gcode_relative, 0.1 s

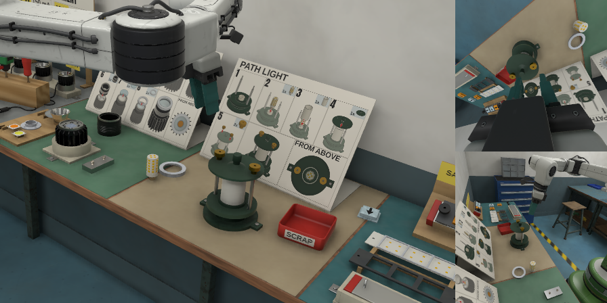R 699 -298 1126, 17 -16 -97, 50 87 -6, 35. Camera -275 -771 1552, 83 35 -44, 43 -90 10

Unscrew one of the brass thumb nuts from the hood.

G91 G1 X3.4 Y-22.0 Z-9.9 A-1.2 B0.6 C3.5 S35.3
